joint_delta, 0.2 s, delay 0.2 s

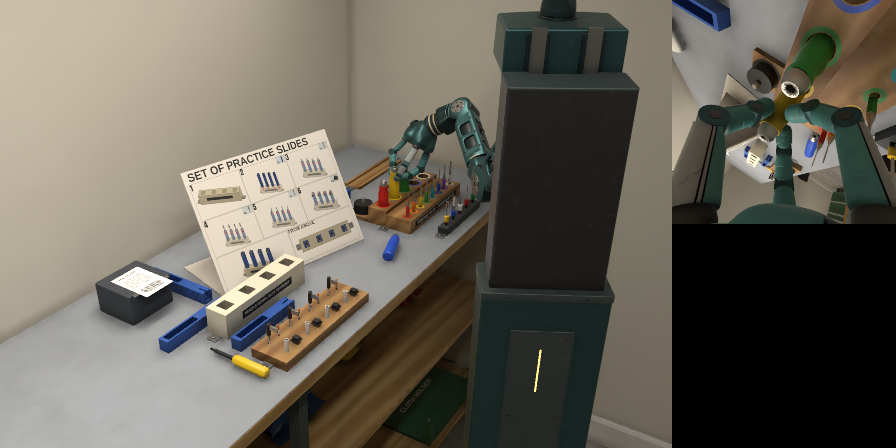R joints -13 34 83 51 -80 159, 535 271 111, -21 49 -85, -63 -73 -27, 18, tips 0 -20 152, 9 5 146, -19 11 152. Torso joints 691. Base. Camera -1316 272 922, 88 8 -46, 8 -100 -2

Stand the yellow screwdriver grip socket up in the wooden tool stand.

R500495485503513484485t500513494i500500500m515489491 B500500500
